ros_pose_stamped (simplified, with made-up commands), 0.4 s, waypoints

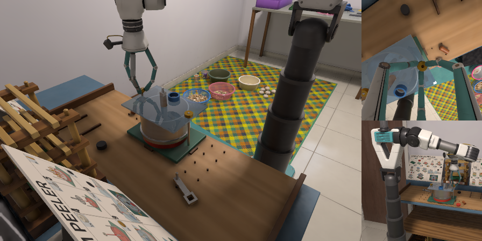R 425 -401 175, 1 -1 -100, -84 -55 0, 20, tips 0 -16 198, 13 9 196, -16 7 199. Base. Camera 866 172 567, -60 -53 -60, -65 76 -2
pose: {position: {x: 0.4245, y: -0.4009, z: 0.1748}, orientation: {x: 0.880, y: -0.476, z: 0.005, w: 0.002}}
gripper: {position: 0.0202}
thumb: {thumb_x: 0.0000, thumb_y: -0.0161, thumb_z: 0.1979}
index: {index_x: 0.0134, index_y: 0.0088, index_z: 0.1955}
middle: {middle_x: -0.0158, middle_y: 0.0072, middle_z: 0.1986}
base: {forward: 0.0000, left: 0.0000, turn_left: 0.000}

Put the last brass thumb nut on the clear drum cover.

pose: {position: {x: 0.4220, y: -0.3999, z: 0.1662}, orientation: {x: 0.550, y: -0.835, z: 0.003, w: 0.000}}
gripper: {position: 0.0053}
thumb: {thumb_x: 0.0000, thumb_y: -0.0012, thumb_z: 0.1928}
index: {index_x: -0.0062, index_y: -0.0041, index_z: 0.1893}
middle: {middle_x: 0.0083, middle_y: -0.0048, middle_z: 0.1888}
base: {forward: 0.0000, left: 0.0001, turn_left: 0.000}
